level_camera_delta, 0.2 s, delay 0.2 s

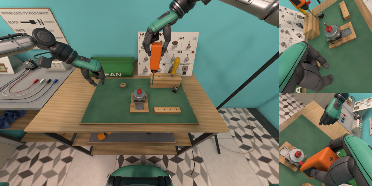R 68 175 396, -1 100 -2, -100 -1 -7, 34, tips 28 21 124, 23 72 125, 7 69 125, -10 43 56, -22 42 51. L -199 300 337, 0 100 0, -97 0 -26, 7, tips 15 -31 125, 16 -62 126, 7 -44 74, -10 -40 66, -22 -39 60. Base. Head 0 39. Camera 453, 0 74 67, 100 0 0

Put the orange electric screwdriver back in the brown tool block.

R549499582501514500484t499546479i498474491m498480491r500500500l501499501 L500500500500500500501t500501500i500500500m500500499r500500500l500500500 B500500500
